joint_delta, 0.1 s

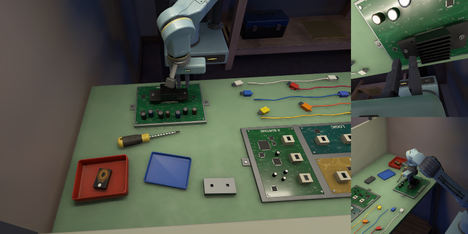R joints -36 45 -69 102 26 80 114, 552 -50 94, 2 5 -100, -10 -99 -6, 15. Torso joints 463. Camera 1055 -79 570, -61 1 -79, 5 100 -3

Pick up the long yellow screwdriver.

R615479609413452506299529
